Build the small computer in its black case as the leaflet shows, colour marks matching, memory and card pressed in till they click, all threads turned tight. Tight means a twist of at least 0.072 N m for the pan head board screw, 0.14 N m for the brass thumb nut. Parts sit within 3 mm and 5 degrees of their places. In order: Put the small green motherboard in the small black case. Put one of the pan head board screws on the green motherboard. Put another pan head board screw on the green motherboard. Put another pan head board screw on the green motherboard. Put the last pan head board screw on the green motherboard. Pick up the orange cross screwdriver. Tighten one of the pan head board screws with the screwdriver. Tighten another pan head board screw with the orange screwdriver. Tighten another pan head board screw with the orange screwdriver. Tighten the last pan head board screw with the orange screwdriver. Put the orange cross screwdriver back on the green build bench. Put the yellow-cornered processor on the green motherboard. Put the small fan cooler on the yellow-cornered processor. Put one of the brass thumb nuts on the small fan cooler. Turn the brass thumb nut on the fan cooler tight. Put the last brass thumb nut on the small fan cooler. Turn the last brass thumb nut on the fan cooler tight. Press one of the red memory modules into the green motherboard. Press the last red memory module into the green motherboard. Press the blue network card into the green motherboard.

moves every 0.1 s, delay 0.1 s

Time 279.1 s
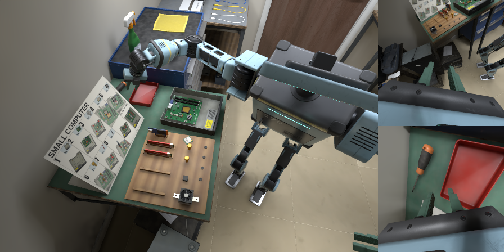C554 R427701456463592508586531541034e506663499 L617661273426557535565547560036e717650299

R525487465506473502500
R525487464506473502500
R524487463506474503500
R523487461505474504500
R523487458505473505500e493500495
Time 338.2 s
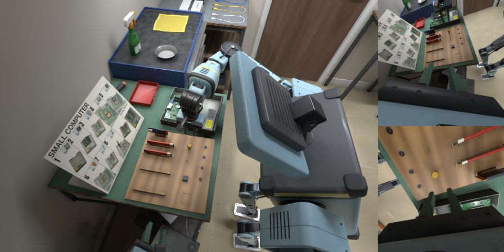C554 R503702384500600500401500512030e543643450 L480661280501557582582547466036e545651200

R498509479500461500500
R498515486500474500500
R499518493500488500500
R500512498
R500504500
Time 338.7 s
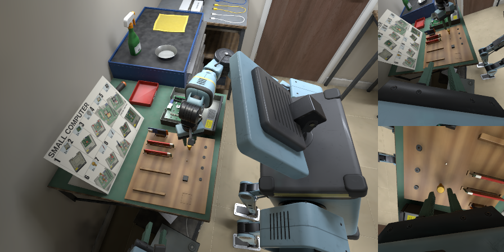C554 R502709377500600500404500471030e538648445 L480661280501557582582547466036e545651200

hold
hold
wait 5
R500504499500500500497
R501509499
R501512499
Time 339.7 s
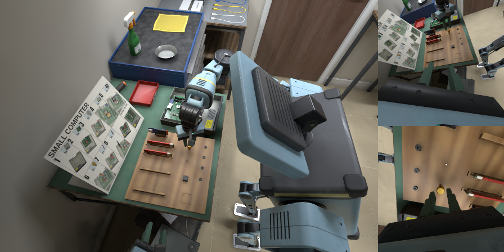C554 R503711377500600500404500472027e538649445 L480661280501557582582547466036e545651200

R500511500
R500508500
R500505500
hold
hold
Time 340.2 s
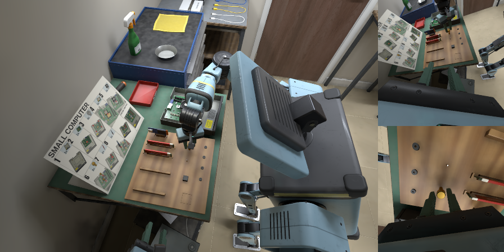C554 R503714377500600500404500472027e538651445 L480661280501557582582547466036e545651200

R500500500500500500473
hold
hold
hold
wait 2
R500490500
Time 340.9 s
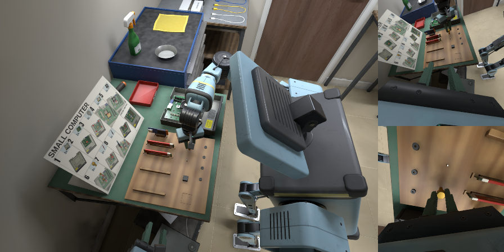C554 R503714377500600500404500472019e538651445 L480661280501557582582547466036e545651200

R500480502500499500500
R498473511500494500500e507485507
R495472522500488500500e512485511
R491479536500481500500
R489490547501476500500
